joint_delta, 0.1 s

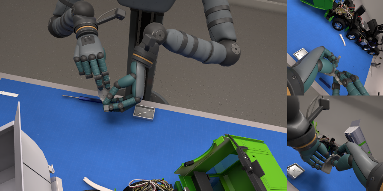R joints 25 21 -25 129 -164 65 -150, 494 -36 129, 51 36 -78, 78 20 60, 0, tips 16 39 123, 25 53 126, 6 53 125, -10 43 56, -22 42 51. L joints 54 27 -57 113 28 -79 152, 524 -19 96, 46 -80 -39, -56 -60 56, 0, tips 15 -47 121, 20 -57 126, 5 -55 127, -14 -52 124, -30 -50 110. Torso joints 676. Camera 1037 115 747, -65 -5 -76, -18 98 9

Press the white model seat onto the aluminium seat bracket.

R500500499499498498500500t507542473i493477488m497474481r500500500l500500500 L506496504504509488502501t498470480i499529485m500513492r501505498l501501500
